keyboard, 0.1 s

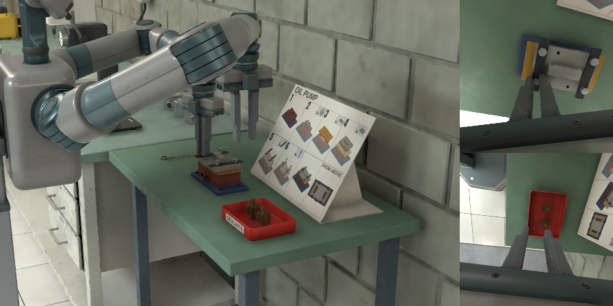R 34 513 1696, 0 100 0, 91 0 41, 30. L -80 665 2044, -1 100 0, 71 1 -70, 12. Camera 756, 0 31 95, 100 0 0

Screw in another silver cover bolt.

L> e12 x12
